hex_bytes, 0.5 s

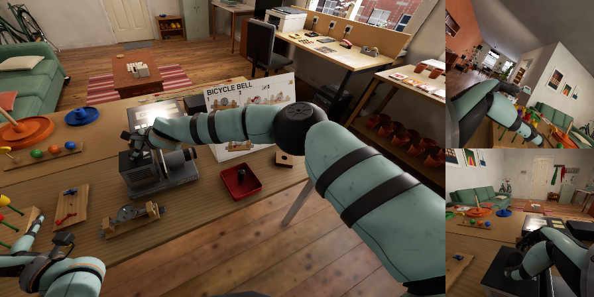R -272 410 377, -64 75 -19, -26 2 97, 44, tips 12 12 105, 17 66 106, 3 70 105. L -434 383 132, -60 9 80, 78 29 55, 81, tips 13 10 103, 18 -89 104, 3 -89 105. Base. Head -6 38. Camera 592, 1 72 69, 100 -2 0

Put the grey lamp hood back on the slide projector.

7E88093F28008008007788008008008008008007F77E18018038037FC800800800000800800800800800800800800800800800800800800
